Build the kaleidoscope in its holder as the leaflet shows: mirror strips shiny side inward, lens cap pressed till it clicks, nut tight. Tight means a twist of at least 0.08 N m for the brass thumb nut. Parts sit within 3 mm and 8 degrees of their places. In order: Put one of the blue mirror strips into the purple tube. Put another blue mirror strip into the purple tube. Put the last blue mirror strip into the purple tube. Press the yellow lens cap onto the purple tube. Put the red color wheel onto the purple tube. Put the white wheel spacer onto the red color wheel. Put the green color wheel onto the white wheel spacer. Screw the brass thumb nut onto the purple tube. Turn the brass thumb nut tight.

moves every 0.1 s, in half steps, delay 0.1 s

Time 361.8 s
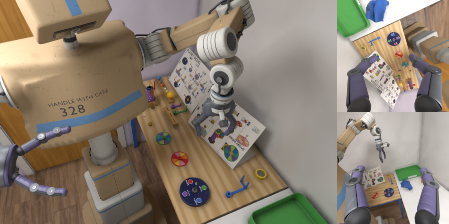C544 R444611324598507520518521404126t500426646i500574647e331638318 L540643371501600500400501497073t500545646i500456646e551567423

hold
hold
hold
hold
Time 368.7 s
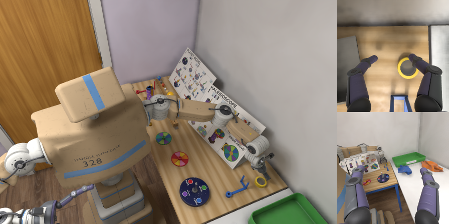C544 R444682323598507519517521404126t500426646i500574647e326703318 L629767413545587520540500409073t500545646i500456646e566687437

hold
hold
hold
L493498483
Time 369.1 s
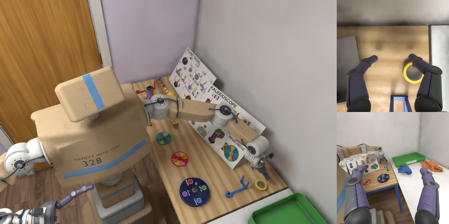C544 R444682323598507519517521404126t500426646i500574647e324701318 L630767413545587520541500409073t500545646i500456646e566687437

L490498465500500498500
L487496452
L485496450
L486498458
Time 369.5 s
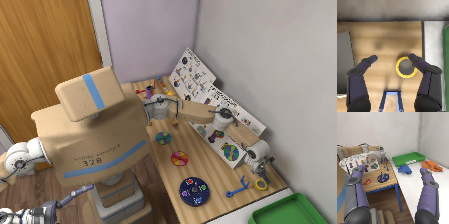C544 R444682323598507519517521404126t500426646i500574647e325701318 L628767405546587520541500409073t500545646i500456646e566687432

R496498503 L491498471
L495496485
hold
hold
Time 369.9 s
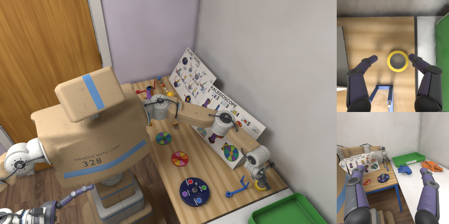C544 R444682323598507519517521404126t500426646i500574647e324701318 L627767400546587520541500409073t500545646i500456646e565688426

hold
L494498491
L492498479
L491498475
L493496481
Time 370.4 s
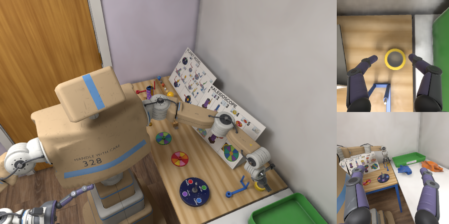C544 R444682323598507519517521404126t500426646i500574647e324701318 L626767397546587520541500409073t500545646i500456646e564688424

hold
L498496498
hold
hold
L499508504
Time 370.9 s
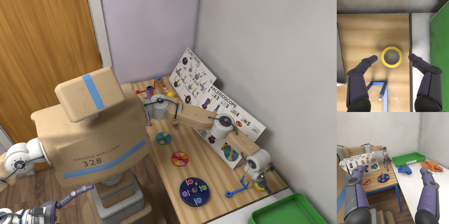C544 R443682323598507519517521404126t500426646i500574647e324701318 L625767395546587520541500409073t500545646i500456646e564688421

L499520508
L499522508
L497518505
L496512503
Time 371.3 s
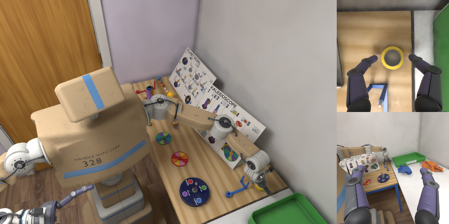C544 R443682323598507519517521404126t500426646i500574647e324701318 L626771396546587520541500409073t500545646i500456646e563690421

L496506503
hold
hold
hold
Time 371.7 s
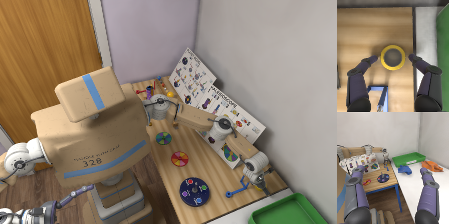C544 R443682323598507519517521404126t500426646i500574647e324701318 L626773396546587520541500409073t500545646i500456646e563691421

Lt500495500i500505500
hold
Lt500495500i500505500
Lt500495500i500505500
Lt500495500i500505500
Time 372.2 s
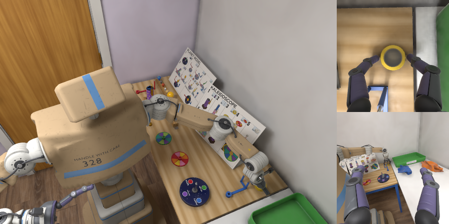C544 R443682323598507519517521404126t500426646i500574647e324701318 L626773396546587520541500409062t500540646i500461646e563691421

L498496500t500495500i500505500
Lt500495500i500505500
Lt500495500i500505500
Lt500491498i500514497
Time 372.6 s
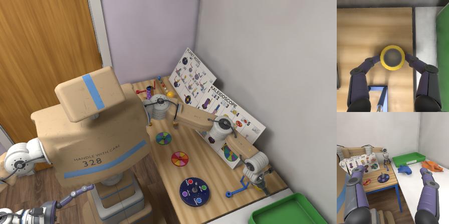C544 R443682323598507519517521404126t500426646i500574647e324701318 L626773396546587520541500409054t500535646i500464646e563691421

Lt500481495i500529492
Lt500473491i500541485
hold
L498494502t500472491i500541484
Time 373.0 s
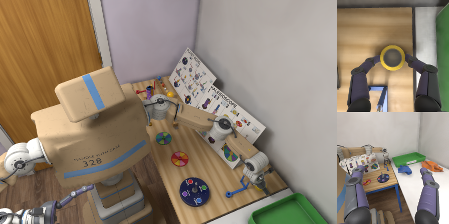C544 R443682323598507519517521404126t500426646i500574647e324701318 L626773396546587520541500409050t500533645i500467646e563691421

L498490502
L498482502
L496476503
L496472501
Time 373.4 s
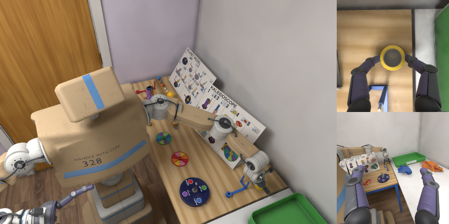C544 R444682323598507519517521404126t500426646i500574647e324701318 L626770396546586520541500409050t500533645i500466646e564690422

L496472501
L498474500
L498480502
L496488503
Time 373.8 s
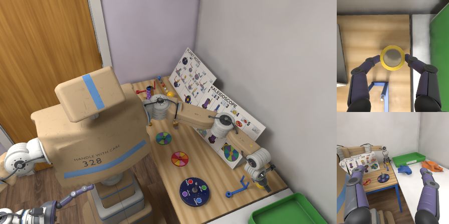C544 R443682323598507519517521404126t500426646i500574647e324701318 L626766396546587520540500409050t500533645i500466646e564688422

hold
L498494500
hold
hold
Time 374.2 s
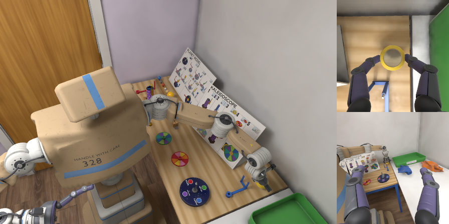C544 R444682323598507519517521404126t500426646i500574647e324701318 L626765396546587520541500409050t500533645i500466646e564687423

R496496503
R496490503e504494497 L496488503e499496492
R496480501e504488497 L496478501e497486492
R498470500e506478499 L498468500e497476492
R498462502e506470499 L498462502e496468491
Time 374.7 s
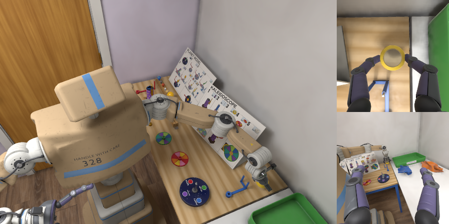C544 R443680323598507519517520404126t500426646i500574647e324700318 L626764396546587520541500409050t500533645i500466646e564686423

R498456502e506464499 L496454503e497460492
R496448503e506458497 L496448503e497454494
R496440501e507454495 L496440503e497450494
R496444501e505454495 L498442502e497450494
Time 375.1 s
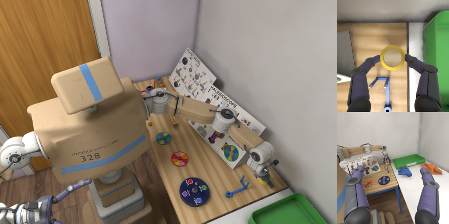C544 R444671324598507519517521404126t500426646i500574647e325692318 L626755396546587520541500409050t500533645i500466646e564678423

R498454500e504460497 L498450500e497456492
R498458502e504462499 L496456501e496462491
R498454502e504460499 L496454503e497458492
R496452503e504458499 L496452503e497456492
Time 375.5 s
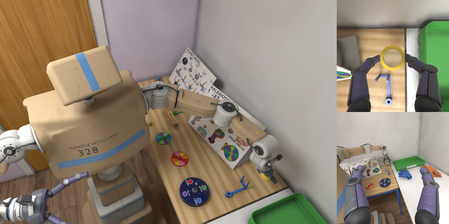C544 R444661323598507519517521404126t500426646i500574647e326683318 L626745396546587520541500409050t500533645i500466646e564668422

R496452501e504458499 L498450502e497456492
R496452501e504458499 L496450503e497456492
R498450500e504456497 L496450503e497454492
R498454502e504458499 L496452501e497456492
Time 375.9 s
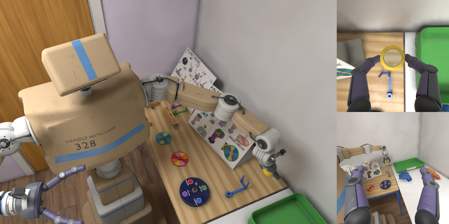C544 R443651323598507519517521404126t500426646i500574647e326671318 L626734396546587520541500409050t500533645i500466646e563656422

R496454503e504458499 L496452501e497456492
R496450503e504456499 L496450503e497454492
R496450501e504454497 L498448502e499454492
R496454501e504458497 L498452502e499458492
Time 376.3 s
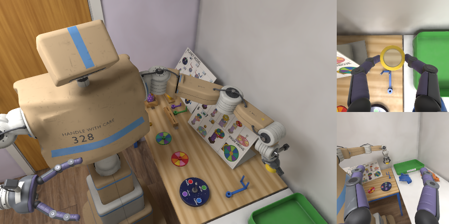C544 R443642324598507519517521404126t500426646i500574647e326664318 L626726396546587520541500409050t500533645i500466646e563649422

R496458501e504462497 L496456501e499462492
R498460502e504466497 L496460501e497464492
R498460502e504466499 L496460503e497464492
R496454503e504460499 L496454503e497458492
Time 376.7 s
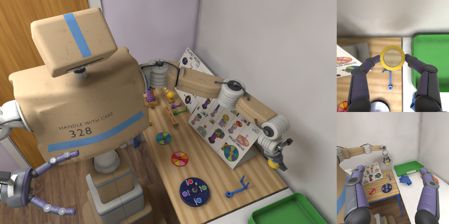C544 R444634323598507519517521404126t500426646i500574647e326656318 L626717396546586520541500409050t500533645i500466646e563641422

R496454503e504458499 L496452503e499456492
R496454503e504458497 L496450503e499456492
R496456501e504462497 L496454503e499460492
R496458501e504464499 L496458501e497462492
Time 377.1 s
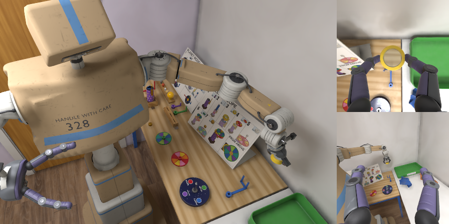C544 R444625324598507519517521404126t500426646i500574647e326647318 L626709396546587520541500409050t500533645i500466646e563632422

R496456503e504460499 L496456501e496460491
R496458503e504460499 L496456503e496458491
R496462503e502464502 L496460503e496462491
R498472500e503472504 L496468503e496470491
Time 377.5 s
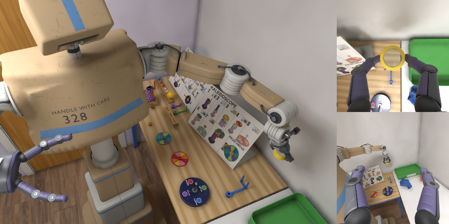C544 R443617323598507519517521404126t500426646i500574647e326639318 L626700396546587520541500409050t500533645i500466646e563623422

R498480502e502482502 L496480503
L496490503
hold
R496496501
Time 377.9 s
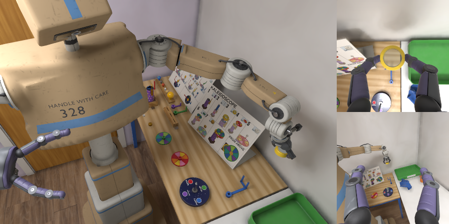C544 R444613323598507519517521404126t500426646i500574647e326635319 L626697396546587520541500409050t500533645i500466646e563619422

hold
hold
L486480499500504500500
L470464493500510500500
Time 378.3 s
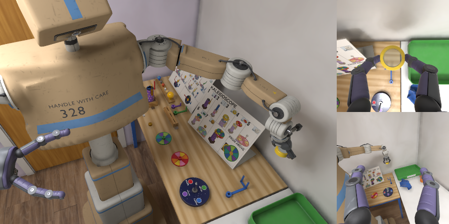C544 R444613323598507519517521404126t500426646i500574647e326635319 L626696396546587520541500409050t500533645i500466646e563619422

L451450487500524500500
L434448483502536500500e511470551
L432454482500536500500e507468541
L438468485500530502500e505466526
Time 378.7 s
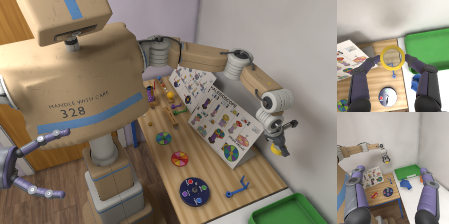C544 R444613323598507519517521404126t500426646i500574647e326635319 L616687392550586511523500403050t500533645i500467646e565615431

L455484488500518502500e501478508
L471498495e499492494
L484502499e498498490
L492498499500500502500
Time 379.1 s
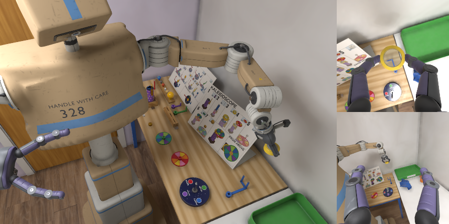C544 R443613323598507519517521404126t500426646i500574647e327635319 L608685390550586506512500401050t500533645i500467646e566610435

hold
hold
hold
B500500504
B500499510
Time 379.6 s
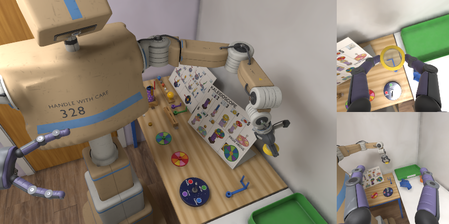C544 R444613323598507519517521404126t500426646i500574647e326635319 L607685390550587506512500401050t500533645i500467646e566610435

L498498502 B500499518
B500498526
B500498534
B500497541
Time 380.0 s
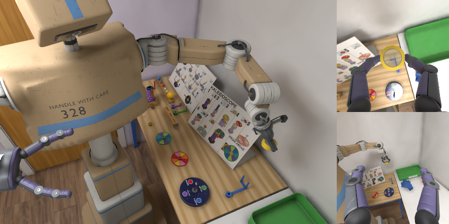C544 R448613324597507525523521405126t500426646i500574647e333635311 L608685400549587509518500402050t500533645i500467646e563610444

B500497548
B500496555
B500496562
B501496568
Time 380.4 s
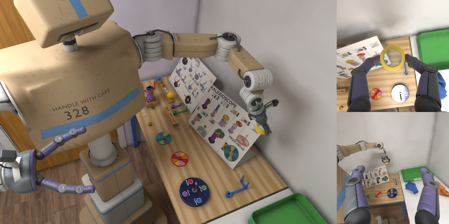C544 R457613326593507536534521408126t500426646i500574647e343635301 L607685421548587515530500405050t500533645i500467646e557610458

B501496573
B500495577
B500494580
B500494584
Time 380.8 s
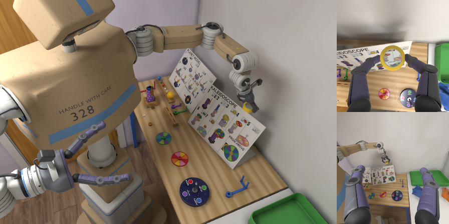C544 R472613332584507554552521417126t500426646i500574647e365635284 L599685455544587524548500412050t500533645i500467646e544610481

B501494588
B501495587
B501494589
B500494589
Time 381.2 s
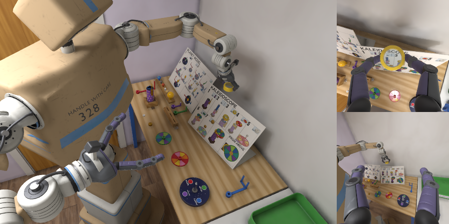C544 R487613343568507573570521432126t500426646i500574647e395635271 L581685493537587534568500427050t500533645i500467646e521610505

B500494587
B500495587
B501495585
B501495582
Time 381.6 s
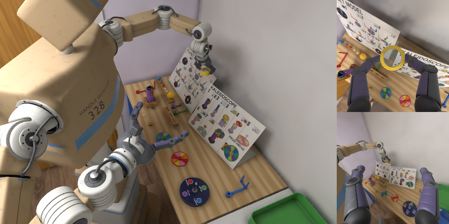C544 R501613361545507589587521455126t500426646i500574647e437635265 L549685531526587543586500449050t500533645i500467646e484610527

B500495580
B500495576
B500495571
B500496565
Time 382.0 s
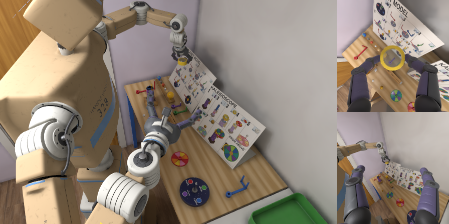C544 R508613375526507596594521473126t500426646i500574647e460635268 L521685551516587547594500467050t500533645i500467646e462610534

B500496559
B500496555
B500497546
B500498540
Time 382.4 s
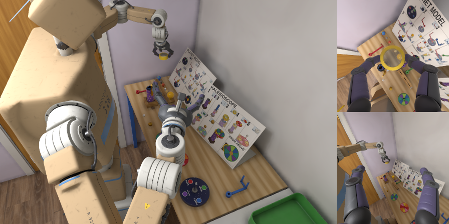C544 R512613389508507599597521491126t500426646i500574647e487635276 L491685565507587549599500485050t500533645i500467646e434610537

B500498533
B500498525
B500499516
B500499509
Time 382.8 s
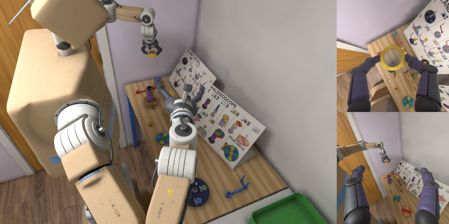C544 R512613396500507600598521499126t500426646i500574647e495635280 L477685569503587550600500494050t500533645i500467646e425610536

hold
hold
hold
hold
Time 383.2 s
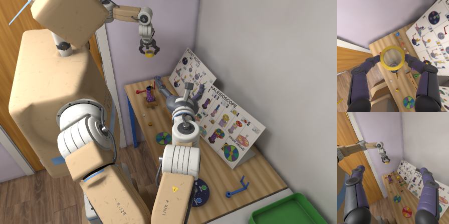C544 R512613397498507600598521501126t500426646i500574647e497635281 L475685570502587550600500495050t500533645i500467646e423610536

L498498498
R498506498e503512504 L498506498e504510499
R497520496e503526504 L498518498e504524499
R497534496e503542504 L498532498e504538499
R497546496e501550504 L498546498e504548499
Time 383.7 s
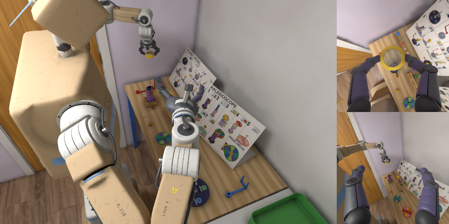C544 R512615397498507600598520501126t500426646i500574647e497637281 L475687570502587550600500495050t500533645i500467646e423612536

R498554498e498554502 L497552496e504550499
R498554498e498554502 L497552496e504550499
R498550498e500552502 L500548498e504548499
R497542496e503548504 L500542498e504546499
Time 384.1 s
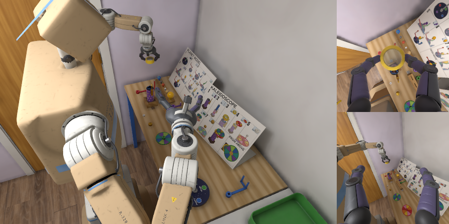C544 R512626397498507600598521501126t500426646i500574647e496648281 L475698569502587550600500495050t500533645i500467646e423622536

R497542496e503546504 L498540498e504546499
R497540496e503546504 L498540498e504546499
R498540498e503546504 L498540498e504544499
R498538498e503544504 L498538498e504542499
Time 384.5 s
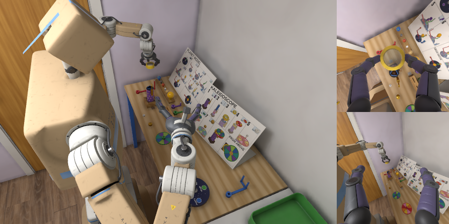C544 R512635397498507600598521501126t500426646i500574647e496657281 L475707570502587550600500495050t500533645i500467646e423631536

R498538498e503542504 L498536498e504540499
R497536496e505540503 L498534498e504538499
R497526496e509536504 L497524496e504536499
Re509522504 L497510496
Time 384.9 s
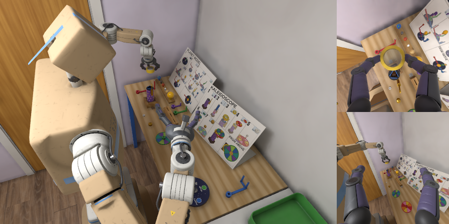C544 R512643397498507600598521501126t500426646i500574647e497666281 L475716570502587550600500495050t500533645i500467646e424640536

hold
hold
hold
R498500498
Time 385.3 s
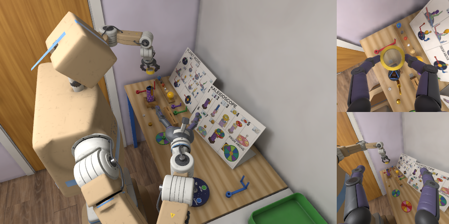C544 R512645397498507600598520501126t500426646i500574647e497668281 L475717569502587550600500495050t500533645i500467646e423642536

hold
L499502486
L499506472500504500500e506490501
L497524452500512500500e504490499
L497544438500520500500e504494499
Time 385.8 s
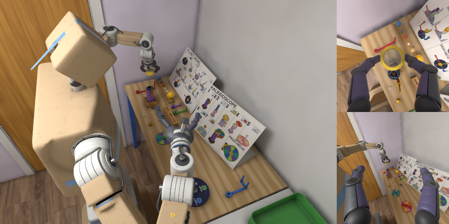C544 R512645397498507600598521501126t500426646i500574647e497668282 L475718567503587550600500494050t500533645i500467646e424642536

L496558434500522500500e508502501
L496558442498520500500e512506498
L496548458498514500500e511514496
L498534476e510514498
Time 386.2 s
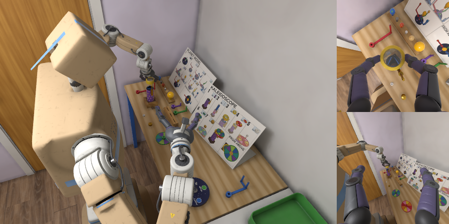C544 R512645397498507600598521501126t500426646i500574647e497668282 L475729555509586550598501480050t500533645i500467646e425642536

L498518488e506508501
L497506496
hold
hold
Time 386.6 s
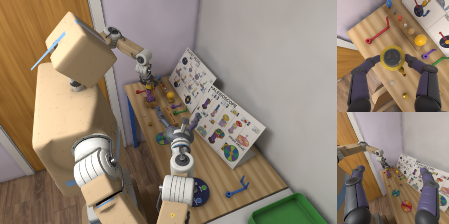C544 R512645397498507600598521501126t500426646i500574647e497669282 L475734552511587549597500478050t500533645i500467646e426643535

hold
hold
L496498501
hold
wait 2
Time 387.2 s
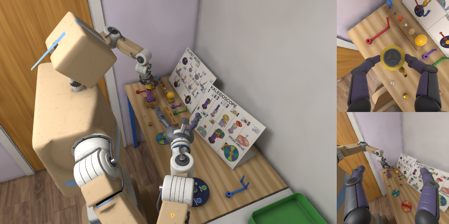C544 R512645397498507600598521501126t500426646i500574647e497668282 L474734552511587549597501478050t500533645i500467646e426643536

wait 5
L498504500
L496512503502500498500
L496514501
L496512501
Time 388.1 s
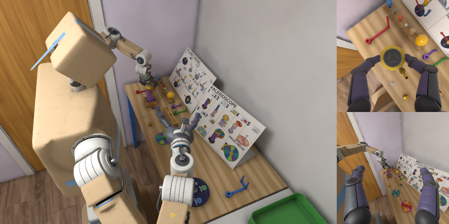C544 R512645397498507600598521501126t500426646i500574647e497669282 L474736553511586549598500478050t500533645i500467646e426644536

L498508498
L498506498
L500504498
L500504498
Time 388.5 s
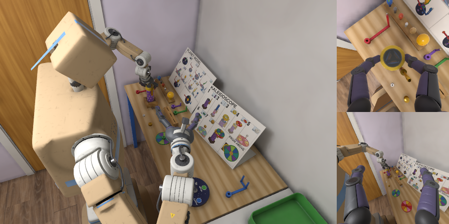C544 R512645397498507600598521501126t500426646i500574647e497668282 L474738553511586549597500478050t500533645i500467646e426646535

hold
hold
hold
L498502498
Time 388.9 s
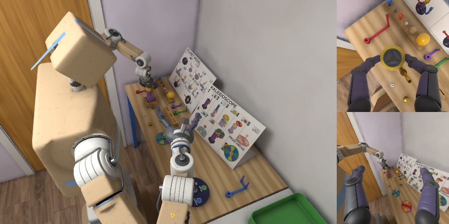C544 R512645397498507600598521501126t500426646i500574647e497669282 L474739552511586549597500478050t500533645i500467646e426646535

L498508498
L498512498
L498514498
L498516500
